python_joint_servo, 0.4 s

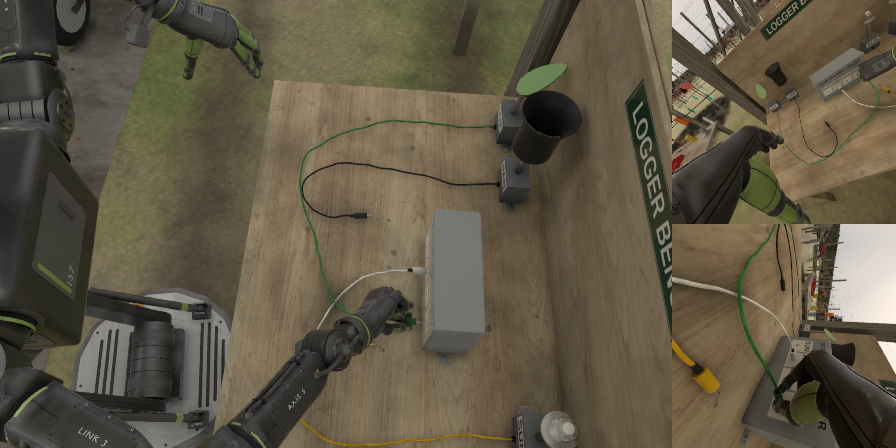R joints 90 35 -111 84 42 -16 -5, 663 -112 67, 74 -13 -66, 19 98 2, 1, tips 14 36 125, 16 58 127, 6 45 63, -10 42 56, -22 42 51. L joints 3 121 33 125 109 -72 49, 361 271 345, 0 0 -100, -100 0 0, 96, tips 15 12 123, 21 -106 124, 4 -106 125, -13 -107 122, -28 -104 102. Torso joints 420. Base. Camera 498 -407 1074, 4 45 -89, 100 -8 1
right.servo_j([1.562, 0.606, -1.930, 1.464, 0.740, -0.286, -0.093])
right.gripper.move(0.001)
right.move_thumb(0.014, 0.036, 0.125)
right.move_index(0.016, 0.058, 0.127)
right.move_middle(0.006, 0.045, 0.063)
right.move_ring(-0.010, 0.042, 0.056)
right.move_little(-0.022, 0.042, 0.051)
left.servo_j([0.059, 2.108, 0.572, 2.185, 1.896, -1.257, 0.863])
left.gripper.move(0.096)
left.move_thumb(0.015, 0.012, 0.123)
left.move_index(0.021, -0.106, 0.124)
left.move_middle(0.004, -0.106, 0.125)
left.move_ring(-0.013, -0.107, 0.122)
left.move_little(-0.028, -0.104, 0.102)
torso.move(0.420)
base.move(0.000, 0.000, 0.000)

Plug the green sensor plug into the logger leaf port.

right.servo_j([1.580, 0.573, -1.964, 1.410, 0.782, -0.249, -0.110])
right.gripper.move(0.000)
right.move_thumb(0.015, 0.048, 0.121)
right.move_index(0.018, 0.045, 0.123)
right.move_ring(-0.011, 0.043, 0.056)
right.move_little(-0.021, 0.042, 0.051)
